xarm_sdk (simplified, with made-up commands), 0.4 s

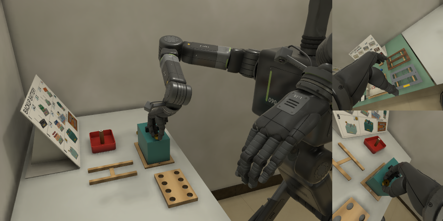R 415 -241 122, 0 1 -100, 18 -98 -1, 16, tips 15 31 124, 24 62 125, 5 61 125, -10 43 56, -22 42 51. L 419 282 339, 0 0 -100, -100 0 0, 96, tips 15 12 123, 21 -106 124, 4 -106 125, -13 -107 122, -28 -104 102. Base. Camera 751 561 627, -38 -82 -42, -91 42 0
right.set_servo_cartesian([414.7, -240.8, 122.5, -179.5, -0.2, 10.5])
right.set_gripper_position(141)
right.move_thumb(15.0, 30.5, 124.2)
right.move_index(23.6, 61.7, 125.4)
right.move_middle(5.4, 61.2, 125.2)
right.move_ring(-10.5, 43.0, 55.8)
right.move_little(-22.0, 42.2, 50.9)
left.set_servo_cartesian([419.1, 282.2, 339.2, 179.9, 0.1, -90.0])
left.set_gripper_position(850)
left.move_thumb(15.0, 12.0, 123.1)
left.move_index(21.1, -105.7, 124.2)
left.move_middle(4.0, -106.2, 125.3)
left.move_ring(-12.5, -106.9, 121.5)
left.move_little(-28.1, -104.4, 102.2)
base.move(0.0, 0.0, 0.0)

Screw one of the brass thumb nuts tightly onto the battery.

right.set_servo_cartesian([413.4, -240.6, 123.8, -180.4, 0.2, -14.6])
right.set_gripper_position(13)
right.move_thumb(15.6, 45.6, 119.4)
right.move_index(21.7, 51.8, 122.3)
right.move_middle(5.8, 52.9, 122.1)
right.move_ring(-10.2, 42.8, 55.8)
right.move_little(-21.4, 41.8, 50.9)
left.set_servo_cartesian([418.5, 282.5, 339.4, 179.9, 0.1, -90.0])
base.move(0.0, 0.1, 0.0)
